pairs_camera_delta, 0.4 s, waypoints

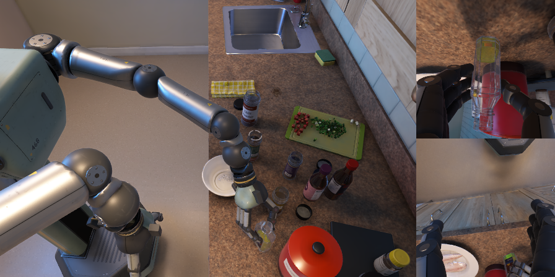R -152 257 639, 2 63 78, 8 -78 62, 126, tips 0 -75 145, 23 74 147, 0 74 147, -23 74 147. L 153 256 753, 33 93 16, 89 -37 26, 34, tips 0 26 145, 23 -25 146, 0 -26 147, -23 -25 147. Camera 828, -2 -63 -78

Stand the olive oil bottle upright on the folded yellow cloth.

R: position x=+0 y=+0 z=+0 rotation rx=-0.1 ry=+0.0 rz=+0.0 | L: position x=+0 y=-3 z=-5 grip=-15 thumb thumb_x=+0 thumb_y=-14 thumb_z=-4 index index_x=+0 index_y=+6 index_z=-2 middle middle_x=+0 middle_y=+7 middle_z=-2 ring ring_x=+0 ring_y=+7 ring_z=-2
